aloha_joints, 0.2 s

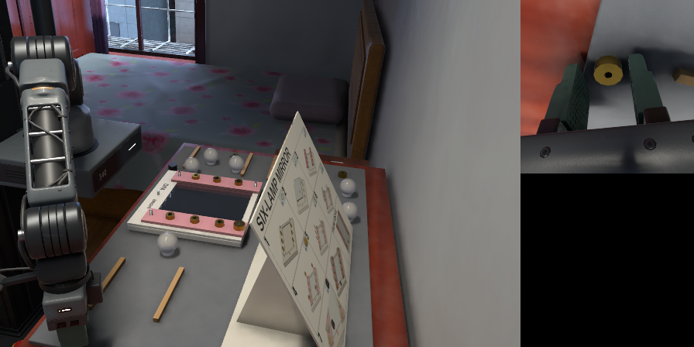R joints 59 60 61 0 59 -86, 369 -506 34, -1 1 -100, -46 89 1, 37. Torso joints 440. Base. Camera 716 -966 599, -13 87 -47, 98 18 6
[1.023, 1.055, 1.067, -0.001, 1.030, -1.496, 0.40, 0.440, 0.000, 0.000, 0.000]

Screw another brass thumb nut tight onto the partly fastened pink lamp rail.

[1.023, 1.071, 1.065, -0.001, 1.016, -1.530, 0.15, 0.440, 0.000, 0.000, 0.000]
